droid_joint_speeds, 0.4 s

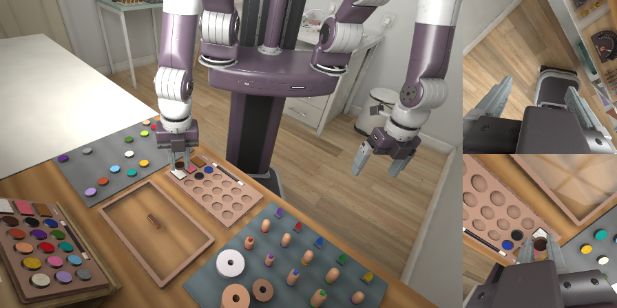R joints 14 27 29 100 -1 25 -23, 414 -277 805, -1 0 -100, 17 -99 0, 24. L joints 7 27 24 102 0 27 -7, 430 237 825, 0 0 -100, 0 -100 0, 94. Torso joints 635. Base. Camera 901 -189 1265, -76 7 -65, 2 100 8

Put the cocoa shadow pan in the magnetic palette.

[-0.15, 0.12, -0.02, -0.13, -0.04, 0.01, 0.28, 1.00, 0.00, 0.00, 0.00, 0.00, 0.00, 0.00, 0.00, 0.00, 0.000, 0.000, 0.000, 0.000]
